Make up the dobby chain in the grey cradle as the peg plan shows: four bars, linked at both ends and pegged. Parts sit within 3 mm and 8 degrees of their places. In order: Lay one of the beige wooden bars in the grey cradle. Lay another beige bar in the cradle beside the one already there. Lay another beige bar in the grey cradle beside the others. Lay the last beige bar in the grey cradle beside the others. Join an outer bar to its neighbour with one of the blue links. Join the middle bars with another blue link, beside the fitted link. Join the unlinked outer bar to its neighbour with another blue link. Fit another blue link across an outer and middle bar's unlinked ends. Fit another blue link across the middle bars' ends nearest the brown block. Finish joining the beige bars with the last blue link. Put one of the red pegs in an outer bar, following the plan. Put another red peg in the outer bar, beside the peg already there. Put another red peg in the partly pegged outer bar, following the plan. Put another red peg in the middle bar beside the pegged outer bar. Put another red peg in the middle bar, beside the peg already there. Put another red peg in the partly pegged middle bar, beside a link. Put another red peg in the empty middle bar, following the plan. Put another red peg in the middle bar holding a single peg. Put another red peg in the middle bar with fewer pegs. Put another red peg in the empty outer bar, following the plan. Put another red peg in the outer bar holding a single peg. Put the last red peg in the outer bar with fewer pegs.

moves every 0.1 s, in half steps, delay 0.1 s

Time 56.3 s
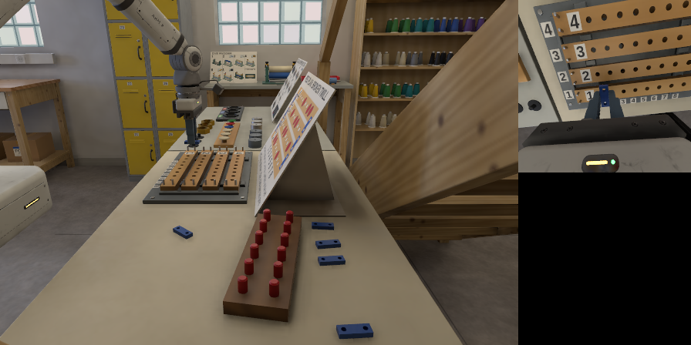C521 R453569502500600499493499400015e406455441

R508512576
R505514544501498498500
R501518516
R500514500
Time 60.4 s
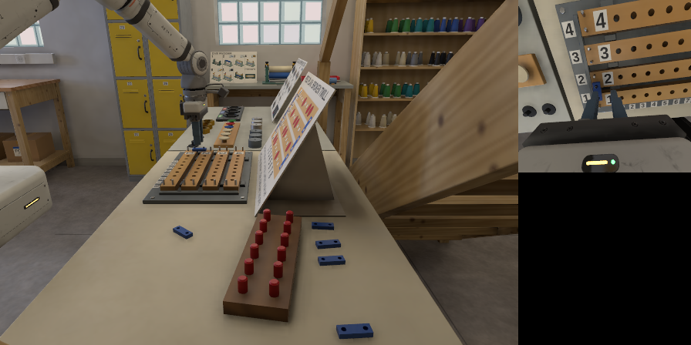C521 R456572509500600500491500400022e408464448

R510490387500518500500
R508498386499520502500
R510500384499520502500
R510500384500520500500
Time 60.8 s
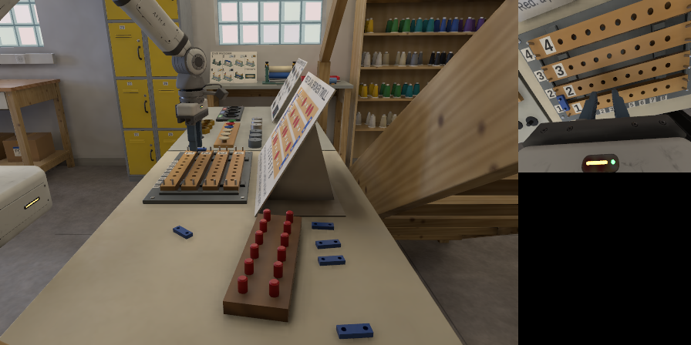C521 R458570485500600500477500403027e408452435

R508500386498520499500
R508498386497520500500
R511498386499518502500
R511500386500518500500
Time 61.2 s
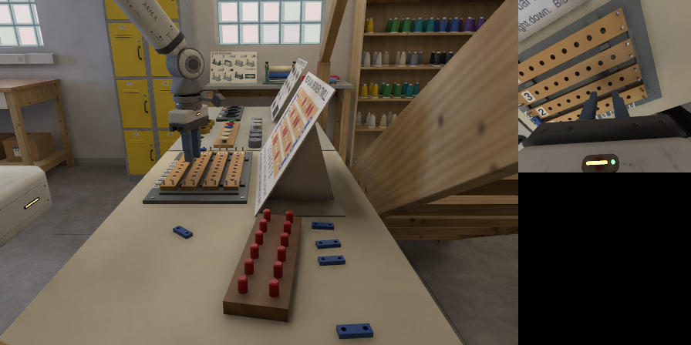C521 R460570461500600500463500407027e408444423

R508500386498520499500
R508500386498520499500
R510498387500520500500
R510500384499520502500
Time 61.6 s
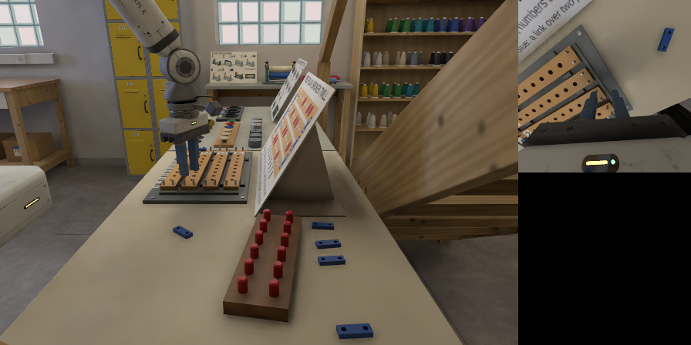C521 R461570437500600501450501413027e409439410

R508500386497520500500
R508502386497518500500
R510506390498518499500
R510518404498516499500
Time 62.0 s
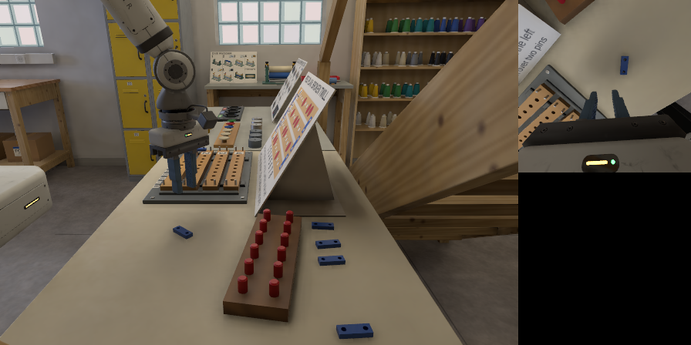C521 R463570413500600500439500421027e410436399

R507528425498514499500
R505528456
R500524483
R500516497499500502500
